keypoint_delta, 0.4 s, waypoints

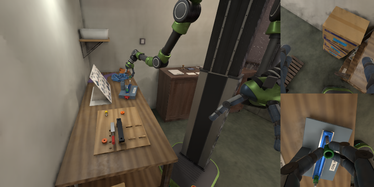R -100 458 1300, 0 100 0, 97 0 25, 8, tips 0 -13 146, 12 11 146, -12 12 147. L 282 236 266, -46 77 -44, -69 0 73, 126, tips 0 75 145, 12 -74 147, -12 -74 147. Base. Camera 618, 1 45 89, 100 -2 0

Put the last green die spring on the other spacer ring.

R498527498508500504493500500t500509497i500493498m500491497 L500500500500500500500500500 B500500500
